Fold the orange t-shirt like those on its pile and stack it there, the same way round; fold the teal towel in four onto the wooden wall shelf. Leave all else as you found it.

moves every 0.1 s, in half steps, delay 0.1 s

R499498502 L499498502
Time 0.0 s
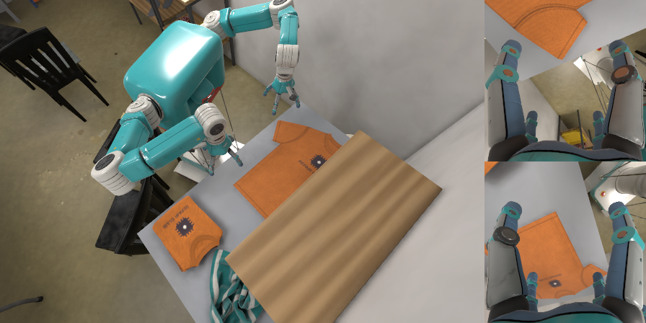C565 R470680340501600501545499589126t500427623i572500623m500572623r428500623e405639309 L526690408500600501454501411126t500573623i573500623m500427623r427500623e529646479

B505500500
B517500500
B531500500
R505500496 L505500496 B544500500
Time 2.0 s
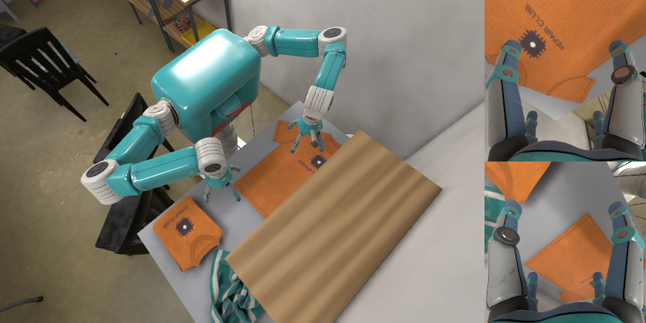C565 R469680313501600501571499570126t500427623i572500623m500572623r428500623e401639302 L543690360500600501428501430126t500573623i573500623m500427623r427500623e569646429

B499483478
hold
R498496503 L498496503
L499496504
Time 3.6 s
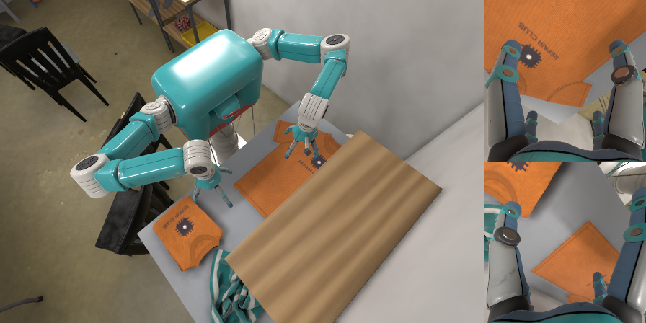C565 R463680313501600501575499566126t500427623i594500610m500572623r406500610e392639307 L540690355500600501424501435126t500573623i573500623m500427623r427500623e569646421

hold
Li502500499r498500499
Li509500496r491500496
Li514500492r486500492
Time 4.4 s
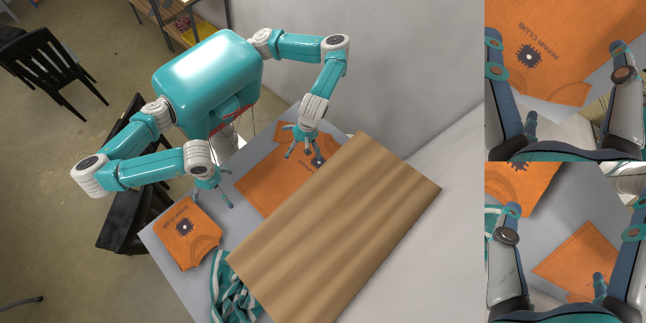C565 R463680313501600501575499566126t500427623i596500609m500572623r404500609e392639307 L540690355500600501424501435126t500573623i590500613m500427623r410500613e569646421

hold
R499498502500506500500t500502500m500499500 L503500507500494500500t500498500m500502500
R501498503500514500500t500510500m500490500 L508502513500486500500t500490500i501500499m500510500r499500499
R501498503500520500500t500512500m500488500 L513504521500478500500t500488500m500512500
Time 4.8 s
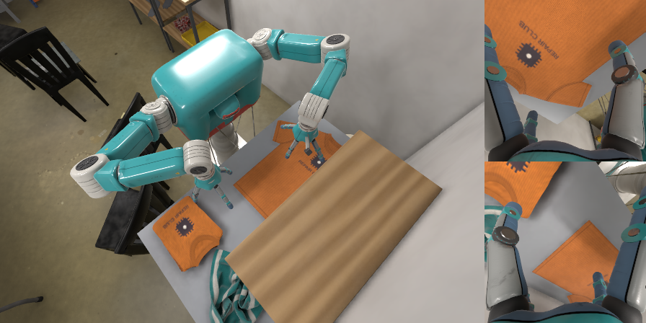C565 R463681313501600501577499564126t500429623i596500609m500571623r404500609e392639307 L541691356500600501426501432126t500571623i596500609m500429623r404500609e569646421

R501500503500526500500t500511500m500489500 L516504526500474500500t500489500m500511500
R501500503500530500500t500508499m500490499 L520506528500470500500t500492500m500511500
R502500501498532499500t500506500m500490500 L521508529500468500500t500494500m500511500
R502500501498532499500t500505500m500489500 L522508532500466500500t500495500m500511500
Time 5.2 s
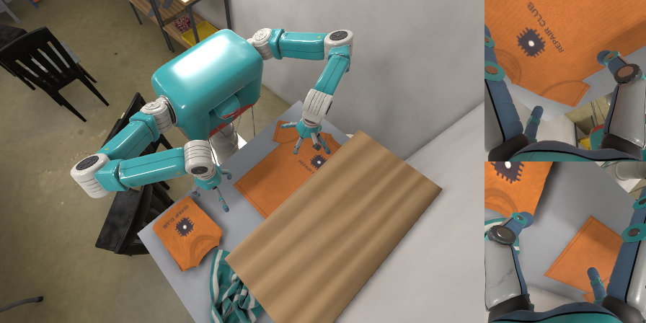C565 R464681313501600501588499548100t500443623i596500609m500556623r404500609e392638307 L545692361500600501442501419099t500557624i596500608m500444624r404500608e573647426

R501500503500534500500t500505500m500488500 L520508531500466500500t500495500m500511500
R501500503500534500500t500506500m500489500 L520508531500466500500t500494500m500511500
R502500504500534500500t500508500m500488500 L521508529500466500500t500492500m500512500
R502502504500532500500t500508500m500488500 L523508530500466500500t500492500m500512500
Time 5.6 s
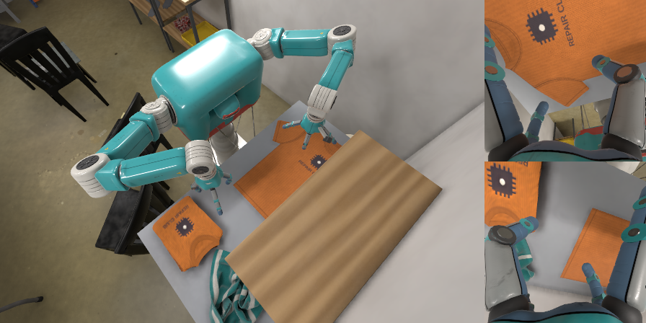C565 R464682313501600500597499524080t500450623i596500609m500543623r404500609e392638307 L550695367500600501464501407079t500550624i596500608m500457624r404500608e577647433

R502502501500532500500t500508500m500495500 L522508532500468500500t500492500m500505500
R502500501500532500500t500508500m500494500e502492504 L520508531500468500500t500492500m500506500
R501498503500534500500t500512500 L520508531500466500500t500488500
R501500503499534502500t500507499i499500501m500487497r501500501 L522508532500466500500t500493498i499500501m500514496r501500501
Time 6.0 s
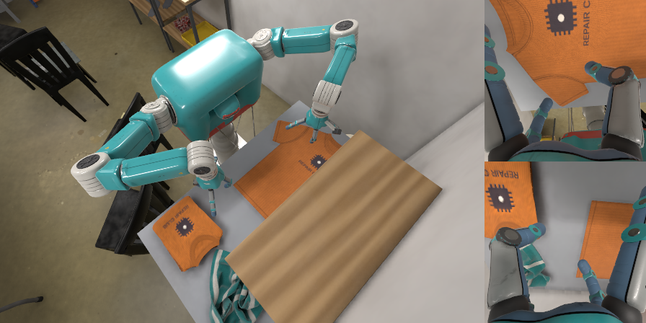C565 R465682313501600500600499500060t500460623i596500609m500534624r404500609e393637308 L554697373500600500488500401060t500540624i596500608m500466624r404500608e581647440

R501502503499532502500t500502500i500500499m500498500r500500499 L523508530500466500500t500497499i501500500m500501499r499500500
R502502501498532499500t500506499i499500500m500494498r501500500 L521508529500466500500t500498500m500498500
R502500501498534499500t500502500i501500499m500504501r499500499 L521508529500466500500
R501500503500534500500i502500498r498500498 L520508531500466500500
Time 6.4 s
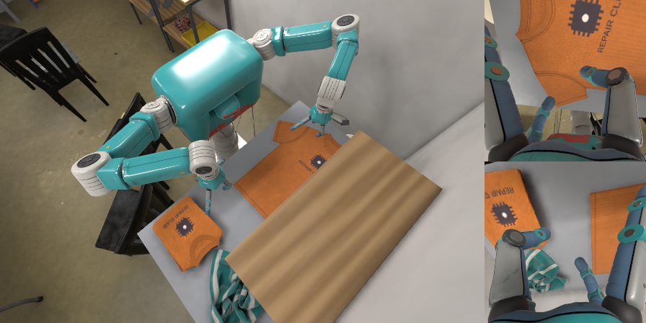C565 R466683313500600500597500475046t500468623i593500611m500527622r407500611e394637308 L559699379500600500513500401050t500533623i596500609m500470623r404500609e583648447

R502500504500532500500i502500498r498500498 L522508532500468500500t500499500
R502500501500532500500i503500497r497500497 L523508530500468500500e504492534
R501500503500532500500i502500498r498500498 L521508529500466500500e504494534
R501500503500534500500 L520508531500466500500
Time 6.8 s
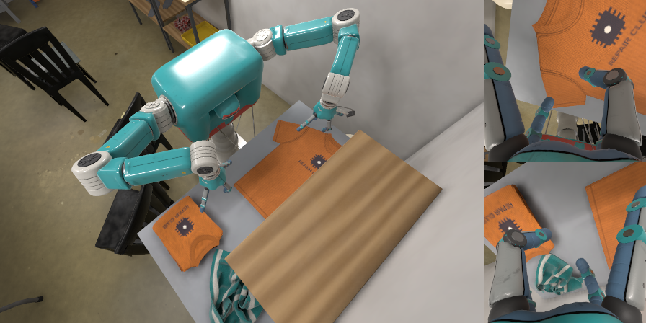C565 R466684314500600500588500452050t500468623i593500611m500531623r407500611e394636308 L565702386500600500537500407050t500532623i595500609m500468623r405500609e585648455

R501500503500532500500 L520510531500466500500
R502500501498530499500i502500498r498500498 L520508528501468498500
R502500501498528499500 L519506525501472498500
R501500503500524500500i502500498r498500498e502492504 L514504522500478500500
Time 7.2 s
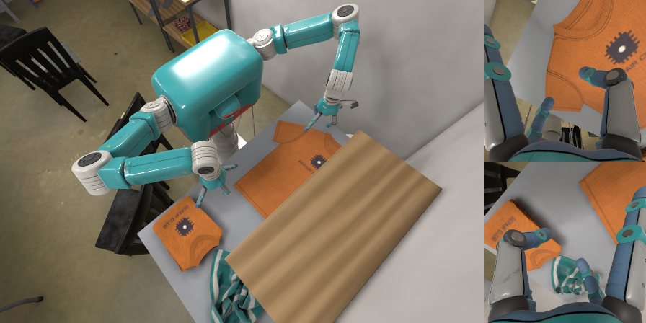C565 R467684314500600500574500433050t500468623i592500612m500531623r408500612e394636308 L569704392500600500559500419050t500532623i595500609m500468623r405500609e586648461

R501500503500516500500i502500498r498500498 L510502517500484500500
R499498502500508500500i502500498r498500498 L506500509500492500500
hold
hold
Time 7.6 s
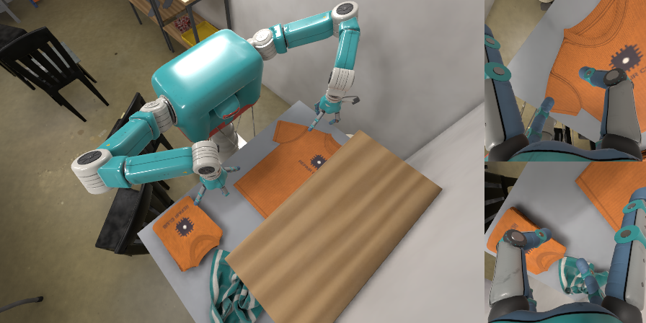C565 R467685314500600500567500426050t500468623i590500614m500531623r410500614e395635309 L571705394500600500567500425050t500532623i595500609m500468623r405500609e586648465

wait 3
R499496502 L497496501
R498494503 L496494502
hold
hold
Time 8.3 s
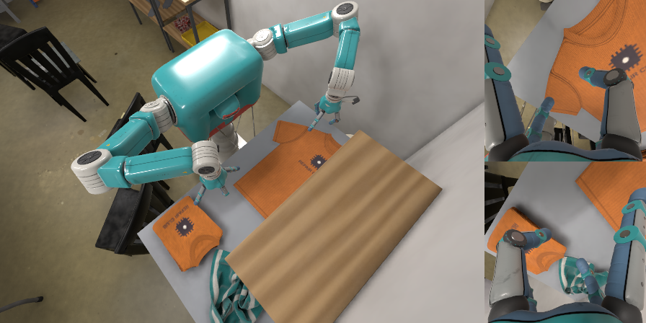C565 R467684314500600500567500426050t500468623i590500614m500531623r410500614e395634309 L571705394500600500566500425050t500532623i595500609m500468623r405500609e586648465

hold
R512508503 L500498500
R524520507 L500500500
R537534510 L501504498500498500500
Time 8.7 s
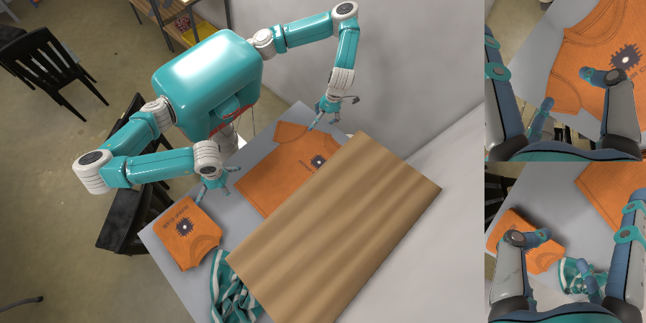C565 R469687315500600500567500426050t500468623i590500614m500531623r410500614e397635308 L571705394500600500566500425050t500532623i595500609m500468623r405500609e586648465

R545544512 L502510497
R549552514 L502516497
R549558514 L501522498
R544562513 L500528500
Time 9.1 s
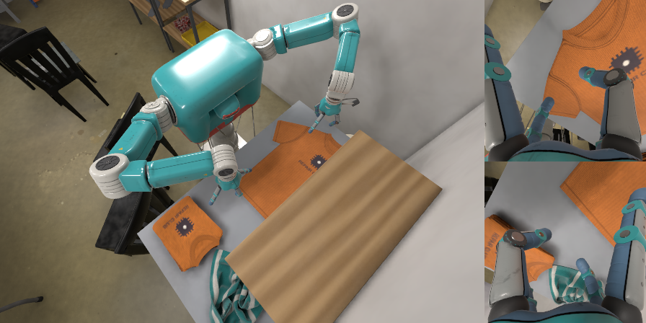C565 R478696317499600500567501426050t500468623i590500614m500531623r410500614e405637306 L572708393500600500567500426050t500532623i595500609m500468623r405500609e586649464

R541562511e551522493 L500532500
R537562510e544518496 L499536497
R531564511 L499538497
R525568510 L500540500
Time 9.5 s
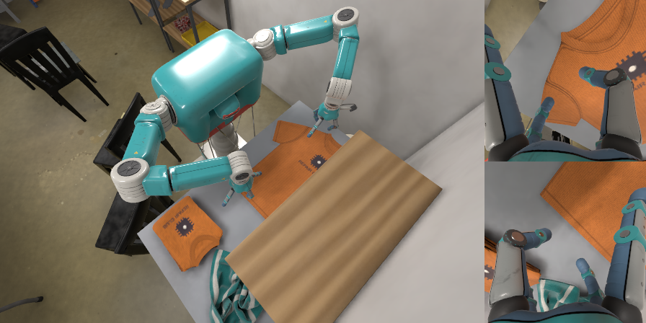C565 R487710319499600500567501426050t500468623i590500614m500531623r410500614e416641305 L572716393500600500567500426050t500532623i595500609m500468623r405500609e587652463

R520568506498502499500 L499542502
R515564506 L499546502
R510560507 L499548502
R507550504 L499544502
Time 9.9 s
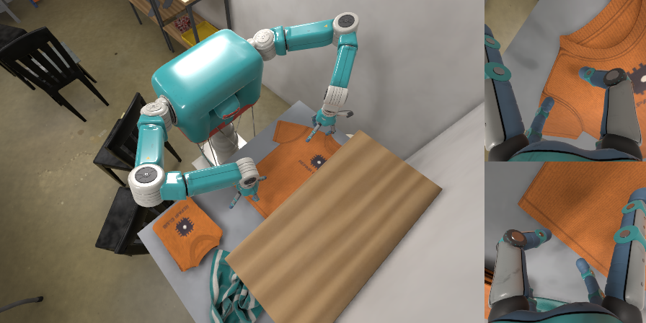C565 R491727320500600500566500425050t500468623i590500614m500531623r410500614e425650303 L572727393500600500567500426050t500532623i595500609m500468623r405500609e588658462

R502536504 L499534502
R501516503 L499516502
hold
hold
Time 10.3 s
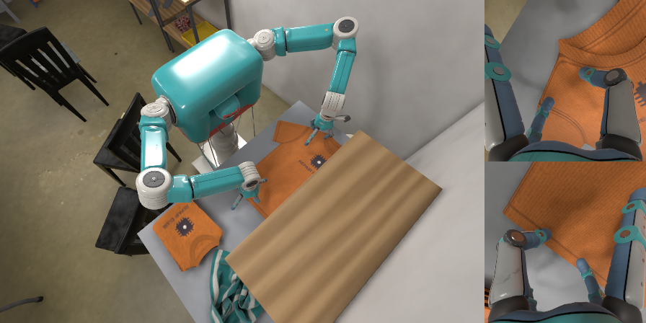C565 R492732321500600500566500425050t500468623i590500614m500531623r410500614e426653302 L572732393500600500567500426050t500532623i595500609m500468623r405500609e589660461

hold
R497500501 L500498500
R499502502 L500502500
R499504502 L497504501
R500504500 L499504502
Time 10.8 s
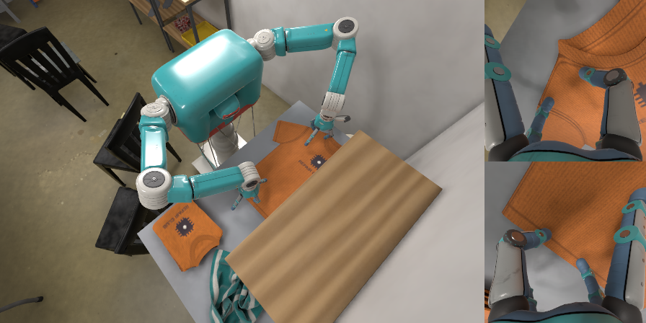C565 R492733321500600500567500425050t500468623i590500614m500531623r410500614e426654302 L572733393500600500567500426050t500532623i595500609m500468623r405500609e589661461

R498504499 L499504502
R497504501 L499504502
R499504502 L499504502
R499504502 L499504502
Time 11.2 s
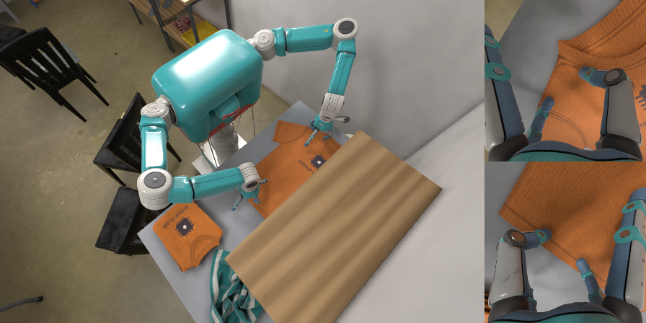C565 R492734321500600500566500425050t500468623i590500614m500531623r410500614e427654302 L572734393500600500567500426050t500532623i595500609m500468623r405500609e589661461

R499504502 L499504502
R499504502 L499504502
R499506502m500501500
hold
R499504502t500500501 Lm500499501
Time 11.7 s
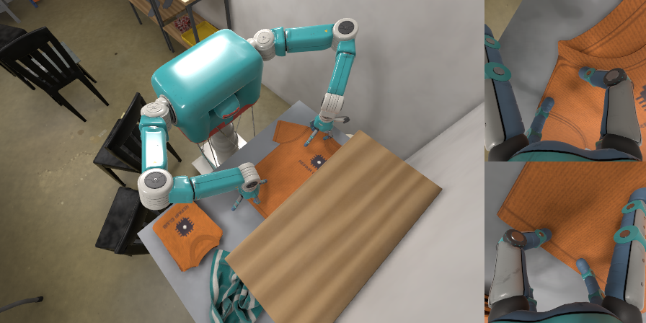C565 R492735321500600500566500425050t500469623i590500614m500532623r410500614e427655302 L572734393500600500567500426050t500532623i595500609m500468622r405500609e589662461

L500504500
Rt500502500i506500495m500497500r494500495
Rt500506498i504500497m500491498r496500497
Rt500505499i500500499r500500499 Lm500499502
Rt500502500i497500502m500495500r503500502
Rm500499501
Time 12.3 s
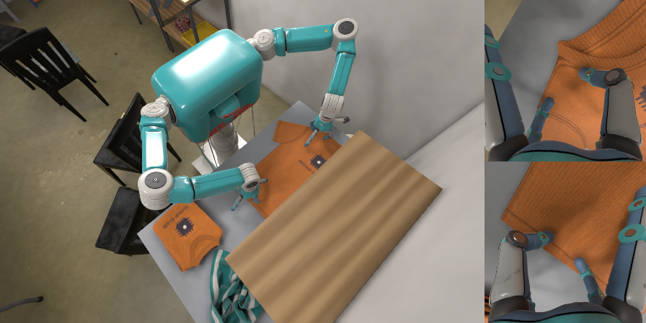C565 R492735321500600500566500425038t500473622i591500612m500525621r409500612e427655302 L572734393500600500567500426050t500532623i595500609m500468623r405500609e589662461

Rt500503500i497500502m500497500r503500502 Lt500496501i501500499m500503501r499500499
Rt500513496i497500502m500483493r503500502 Lt500495500m500505500
Rt500523489i495500503m500470482r505500503 L499504502t500495500m500505500
R500502500t500525485i494500504m500466476r506500504 Lt500494500m500505500
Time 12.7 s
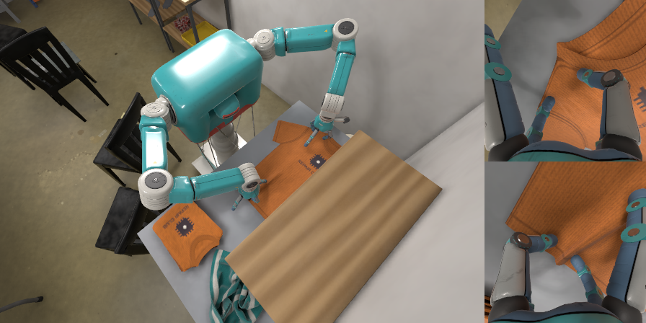C565 R492735321500600500566500425020t500482619i588500615m500515618r412500615e427655302 L572734393500600500567500426044t500528623i595500610m500471623r405500610e589662461

R500500500t500518489i494500503m500477484r506500503 Lt500495500m500505500
R500500500t500513493i494500503m500483490r506500503 Lt500495500m500504500
R500502500t500514492i495500503m500482488r505500503 Lt500495500m500504500
R499504502t500517490m500480486 Lt500495500m500504500
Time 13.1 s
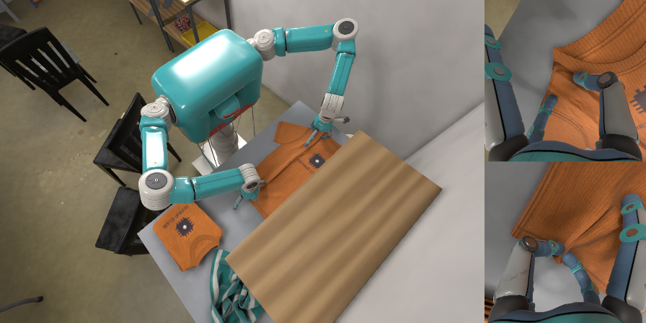C565 R492736321500600500566500425000t500490617i583500618m500503614r420500619e427656302 L572734393500600500567500426031t500521623i595500610m500477623r405500610e589662461

R499504502t500519488m500479484r503500502 Lt500495500m500504501
Rt500521487i495500503m500477483r504500502 Lt500495500m500504501
Rt500522486i494500503m500476482 Lt500495500m500504500
Rt500523485i494500503m500475480 Lt500495500m500504500
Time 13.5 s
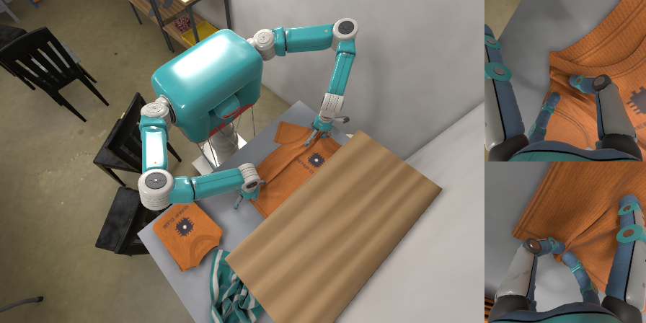C565 R492736321500600500567500425000t500491620i581500619m500504616r423500621e427656302 L572734393500600500567500426020t500515623i595500610m500482623r405500610e589662461

R498506499t500524484m500473479 L502506501t500495500m500504500
R498506499t500524483m500472477 Lt500496500m500504500
R498506499t500524482m500472476 L499504502t500496501m500504501
R497504501t500525481m500471474 Lt500496501m500503501
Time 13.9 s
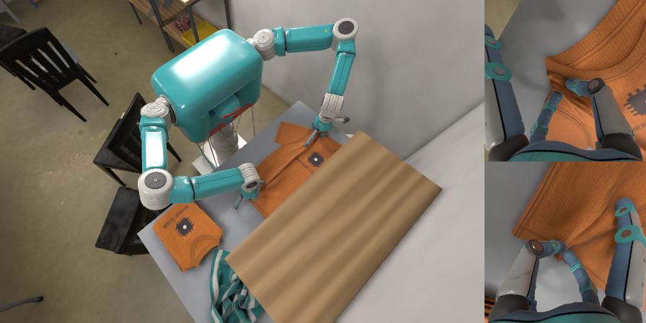C565 R492735321500600500567500425000t500492621i578500621m500504618r424500622e427655302 L572734393500600500567500426011t500510623i595500610m500486622r405500610e589662461

Lt500496500m500504500
Rt500524480m500470473 Lm500505500
Rt500524480 Lt500500499m500506500
R498504499 Lt500493496m500509495
L501504503t500480488i499500501m500524483r501500501
Lt500471478i496500503m500535468r504500503
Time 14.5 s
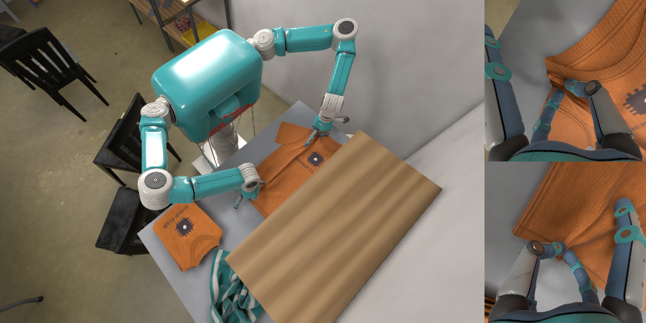C565 R492735321500600500567500425000t500492621i577500621m500505619r424500622e427655302 L572734393500600500567500426003t500506623i594500611m500490623r406500611e589662461

Lt500470476i494500505m500537465r506500505
L501504503i494500504r506500504
Li495500504r505500504
Li494500504r506500504
Li494500504r506500504
